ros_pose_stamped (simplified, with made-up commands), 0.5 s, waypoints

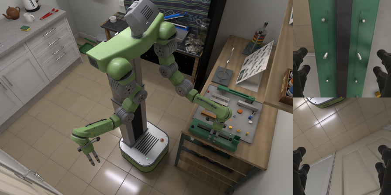R 22 -515 143, 0 0 -100, 95 -31 0, 126, tips 18 -74 147, 18 74 147, -18 74 147, -18 -74 147. L 571 162 64, 1 0 -100, -16 99 0, 126, tips 18 71 146, 18 -71 147, -18 -71 147, -18 71 147. Base. Camera 641 -640 1341, -41 46 -79, 78 63 -4
right_pose: {position: {x: 0.0219, y: -0.5145, z: 0.1426}, orientation: {x: -0.809, y: -0.588, z: -0.001, w: 0.000}}
right_gripper: {position: 0.1261}
right_thumb: {thumb_x: 0.0184, thumb_y: -0.0739, thumb_z: 0.1467}
right_index: {index_x: 0.0184, index_y: 0.0737, index_z: 0.1467}
right_middle: {middle_x: -0.0184, middle_y: 0.0737, middle_z: 0.1467}
right_ring: {ring_x: -0.0184, ring_y: -0.0737, ring_z: 0.1467}
left_pose: {position: {x: 0.5714, y: 0.1617, z: 0.0642}, orientation: {x: -0.078, y: 0.997, z: 0.001, w: 0.005}}
left_gripper: {position: 0.1261}
left_thumb: {thumb_x: 0.0183, thumb_y: 0.0712, thumb_z: 0.1465}
left_index: {index_x: 0.0184, index_y: -0.0711, index_z: 0.1470}
left_middle: {middle_x: -0.0184, middle_y: -0.0710, middle_z: 0.1471}
left_ring: {ring_x: -0.0184, ring_y: 0.0708, ring_z: 0.1468}
base: {forward: 0.0000, left: 0.0000, turn_left: 0.000}

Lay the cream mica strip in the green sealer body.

right_pose: {position: {x: 0.0218, y: -0.5145, z: 0.1428}, orientation: {x: -0.809, y: -0.588, z: -0.001, w: 0.000}}
right_ring: {ring_x: -0.0184, ring_y: -0.0736, ring_z: 0.1467}
left_pose: {position: {x: 0.5701, y: 0.1616, z: 0.1246}, orientation: {x: -0.078, y: 0.997, z: 0.001, w: 0.003}}
left_thumb: {thumb_x: 0.0183, thumb_y: 0.0718, thumb_z: 0.1468}
left_index: {index_x: 0.0184, index_y: -0.0709, index_z: 0.1471}
left_middle: {middle_x: -0.0184, middle_y: -0.0709, middle_z: 0.1471}
left_ring: {ring_x: -0.0184, ring_y: 0.0714, ring_z: 0.1467}
